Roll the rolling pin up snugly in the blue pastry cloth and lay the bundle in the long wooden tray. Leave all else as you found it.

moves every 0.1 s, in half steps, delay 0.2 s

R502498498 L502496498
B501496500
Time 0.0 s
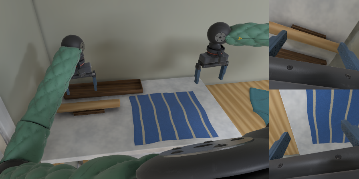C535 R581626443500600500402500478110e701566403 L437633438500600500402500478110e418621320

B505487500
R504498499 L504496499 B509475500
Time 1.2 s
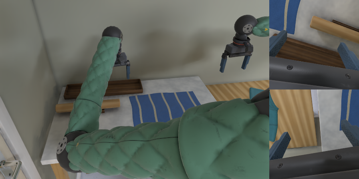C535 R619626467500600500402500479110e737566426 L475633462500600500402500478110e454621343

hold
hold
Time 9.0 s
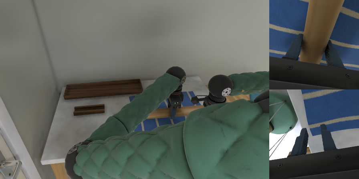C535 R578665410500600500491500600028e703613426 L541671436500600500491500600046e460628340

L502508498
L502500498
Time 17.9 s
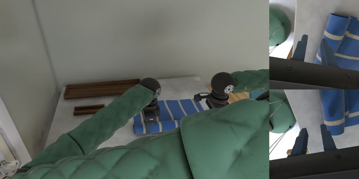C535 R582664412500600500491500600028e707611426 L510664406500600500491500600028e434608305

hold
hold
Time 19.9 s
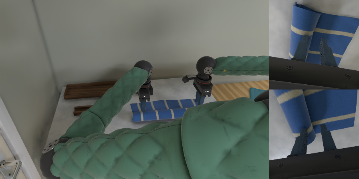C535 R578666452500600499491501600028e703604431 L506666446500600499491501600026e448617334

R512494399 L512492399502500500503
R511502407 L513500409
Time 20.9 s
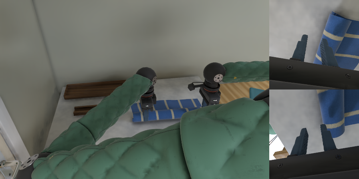C535 R580664432500600500491500600028e706606429 L508664426500600500491500600029e440613319

R500522526 L500520526
R496498550 L498500552
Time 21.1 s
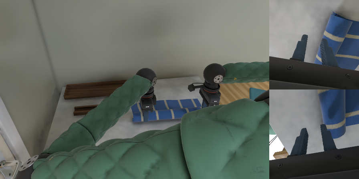C535 R580666431500600500491500600028e706607429 L508666425500600500491500600029e440613318

R496490562 L498490562
R496494562 L496494562
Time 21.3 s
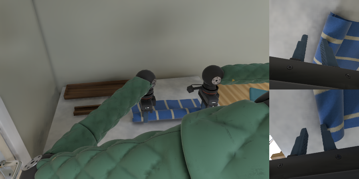C535 R580668435500600500491500600028e706607428 L508668429500600500491500600029e442615320

R496500562 L496500562
R496502562 L496502560
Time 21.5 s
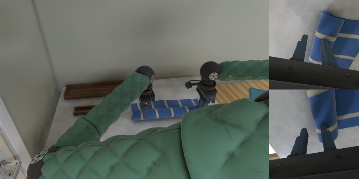C535 R579667442500600500491500600028e705606429 L508667436500600500491500600029e444615325

R496502562 L496500560
R496502562 L496498562
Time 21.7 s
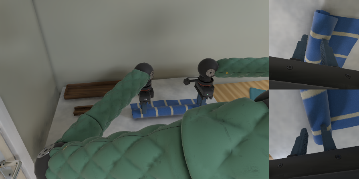C535 R578666449500600500491500600028e704604430 L507667442500600500491500600029e446616330

R496496562 L496494564
R498496562 L496496562
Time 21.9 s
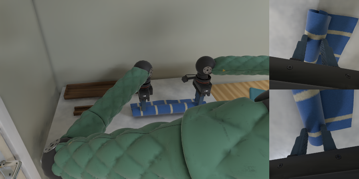C535 R578667455500600500491500600028e702603431 L506667449500600500491500600029e448617335

R496502562 L496502562
R497502558 L497500558
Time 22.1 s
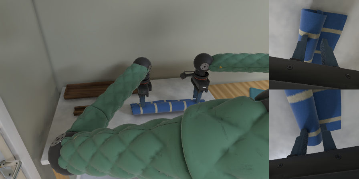C535 R577666462500600500491500600028e700602432 L506667456501600500491500600029e451617340

R498488536 L500486536
R501472504 L501470504
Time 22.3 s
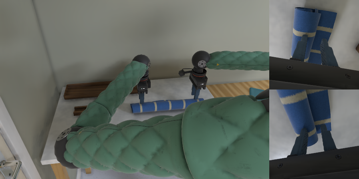C535 R577667469500600500491501600028e698601433 L505667462501600500491500600029e454617345

R507466459 L505468458
R511478419 L509480418
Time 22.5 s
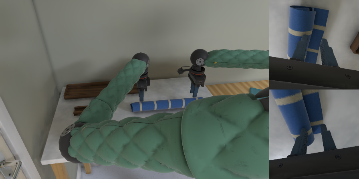C535 R576666472500600499491501600028e697600434 L505666466500600500491500600029e456617348

R512494399 L512494401
R509504406 L511500407
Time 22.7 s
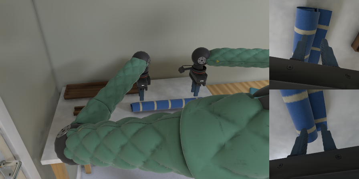C535 R577663467500600500491500600028e699599434 L505663460500600500491500600029e453616346

R507508442 L507504442
hold
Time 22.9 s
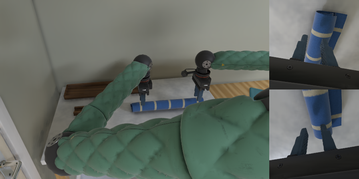C535 R578662456500600501491499600028e702600433 L506662450500600501491499600029e449616338

hold
L504500501
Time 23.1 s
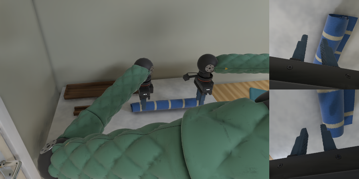C535 R578663451500600501492499600028e703602432 L507663445500600501491499600029e447616333

R503496496
hold
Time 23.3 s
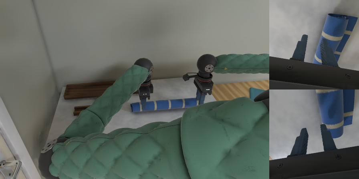C535 R578664452500600500491500600028e703602432 L507664445500600500491500600029e447616334

hold
hold
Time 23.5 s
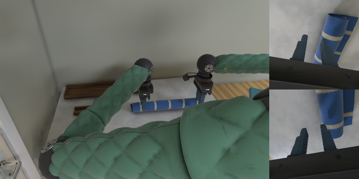C535 R578664451500600500491500600028e703602432 L507664445500600500491500600029e447616333

hold
hold
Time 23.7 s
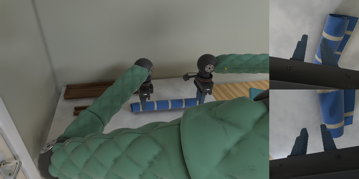C535 R578663451500600500491500600028e703602432 L507663445500600500491500600029e447616333

R502518500 L502516498
R501532504 L502530502
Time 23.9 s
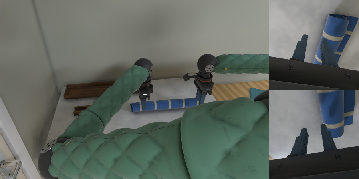C535 R578663451500600500491500600028e703602432 L507663445500600500491500600029e447616333

R500520524 L500520524
R496498550 L496498552
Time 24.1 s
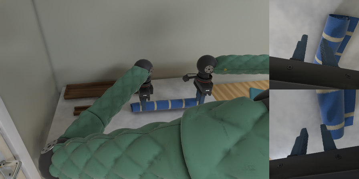C535 R578666451500600500491500600028e703602432 L507666445500600500491500600029e447616333

R495490566 L495490566
R497496568 L495496568
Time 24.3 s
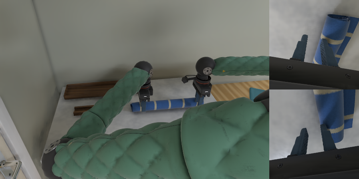C535 R578667455500600500491500600028e702603431 L506667449500600500491500600029e449617334

R497502566 L495502566
R496506564 L496502564
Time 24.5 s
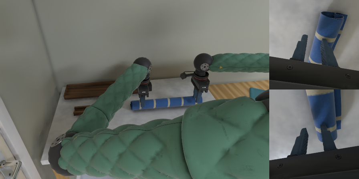C535 R577666462500600500491500600028e700602433 L506667456500600500491500600029e451617340

R495506566 L496502564
R497502566 L495500566
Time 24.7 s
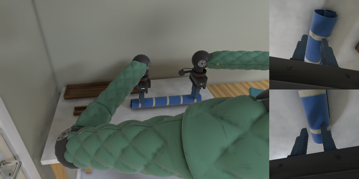C535 R577666469500600500491500600028e698600434 L505666463501600500491500600029e454617345

R497496566 L495496566
R497500566 L495500566
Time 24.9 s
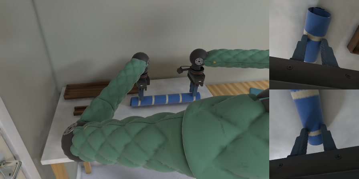C535 R576667476500600500491500600029e696599435 L505667470501600500491500600029e457617350

R497506566 L495506566
R496510560 L496506560
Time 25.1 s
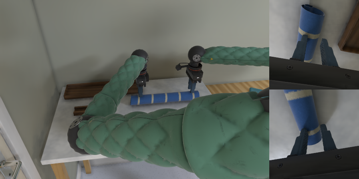C535 R575666483500600500491500600028e693598436 L504666477501600500491500600029e460616356

R498510536 L498490536
R502506511 L509472509502500502540
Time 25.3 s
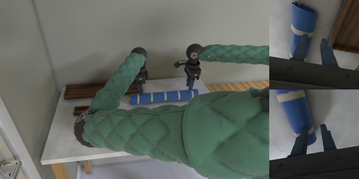C535 R575667490500600499492501600028e690597437 L503667484501600500491501600029e464615361

L540464488508500501540
R503498494 L576470478512500502540
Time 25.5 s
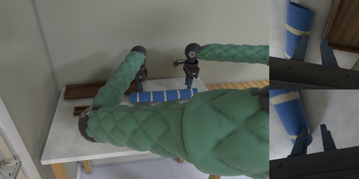C535 R574668494500600499491501600028e687596437 L503666487500600499491501600029e466614365

L595482475514500502535
L599488475514500502500
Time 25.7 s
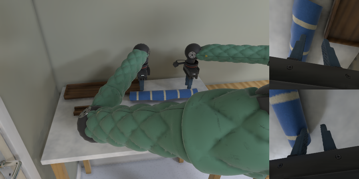C535 R574668494500600500491500600028e688597437 L508663486500600503491497600046e466614365

L593494478512500500500
L584498481512500500500
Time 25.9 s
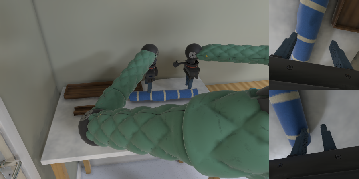C535 R574668493500600500491500600028e688597437 L518661483499600508491492599070e467616364

L576500482510500500500
L562500482508500501500
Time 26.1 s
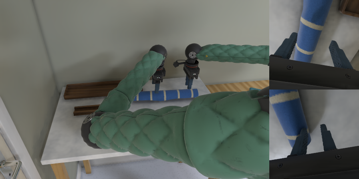C535 R575668494500600500491500600028e688597437 L527661481499599512491488599070e468619363

L536500488504500501500
L515498494
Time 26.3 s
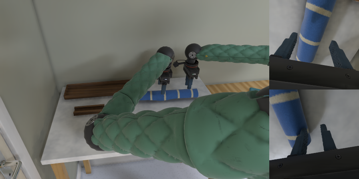C535 R574668494500600500491500600028e688597437 L535661480499599516491484598070e470621363

hold
hold
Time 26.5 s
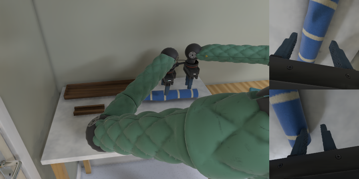C535 R574668494500600500491500600028e688597437 L538662478498599517491483598070e471622363

hold
hold
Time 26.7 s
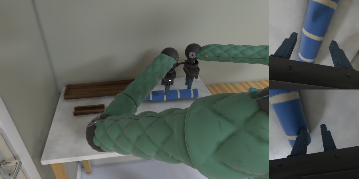C535 R574668494500600500491500600028e688597437 L538662478499599517491483598070e471622363

L502498502
hold
hold
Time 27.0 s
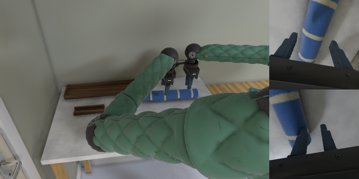C535 R574668494500600500491500600028e688597437 L538662479499599517491483598070e471622363

hold
L502518500502504500500
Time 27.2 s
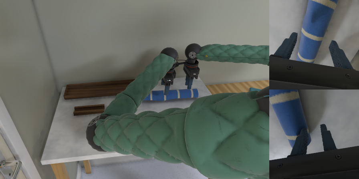C535 R574668494500600500491500600028e688597437 L538662479499599517491483598070e472622363

L502538502502508500500
L501550504500508500500
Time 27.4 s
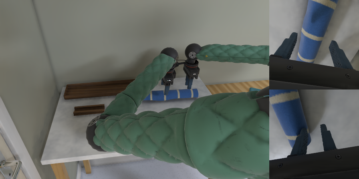C535 R574668494500600500491500600028e688597437 L538662479499599517491483598070e472622363

L501544506
L501538506
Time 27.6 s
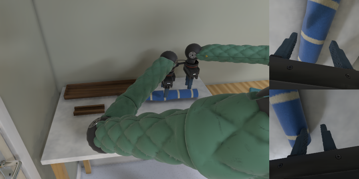C535 R574668494500600500491500600028e688597437 L538667480499598517495482598070e472624362

L503530505
L502516502
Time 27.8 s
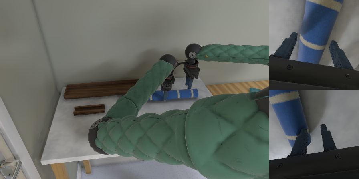C535 R574668494500600500491500600028e688597437 L537672481500599517496483598070e473625362

hold
hold
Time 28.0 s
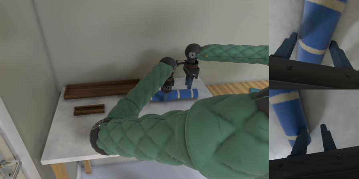C535 R574668494500600500491500600028e688597437 L538675481500599517495483598070e474626362

L500498498500500500460
L502498498500500500460
L502496498500500500460
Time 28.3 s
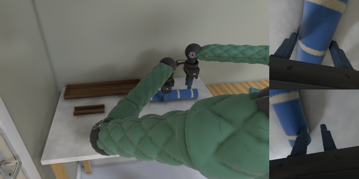C535 R574668494500600500491500600028e688597437 L538675481500598517495483598070e474626362

L502496498500500500460
L500496498500500500490
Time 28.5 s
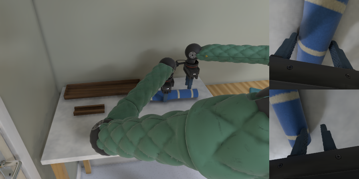C535 R574668494500600500491500600028e688597437 L537676481500599517495483598059e474626362

L501496496500500500490
R502490498 L503494496500500500490
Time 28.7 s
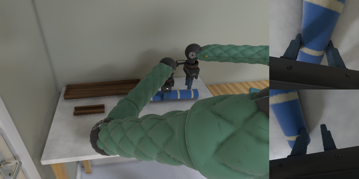C535 R574668494500600500491500600028e688597437 L538676481500599517495483598050e474626362

R502456498 L502484498
R507418495 L502470498
